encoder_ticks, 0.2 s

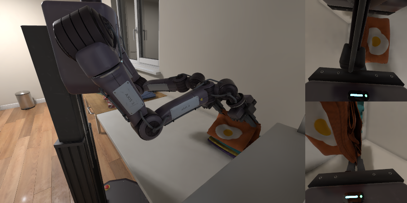R joints 24 -4 -19 83 44 -62 -132, 679 -168 985, 66 -16 -73, 73 33 59, 6. L joints 27 6 -43 89 0 -68 -28, 619 -35 986, 67 -16 -72, -73 -33 -60, 8. Torso joints 822. Base. Camera 169 -599 1305, 15 91 -39, 99 -17 -1
2321,2001,1833,2992,2546,1337,545,6,2356,2113,1557,3065,2046,1279,1731,8,822,0,0,2048

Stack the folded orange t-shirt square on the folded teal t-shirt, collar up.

2344,1995,1830,2951,2542,1337,552,5,2350,2094,1596,3042,2017,1288,1724,7,822,0,0,2048
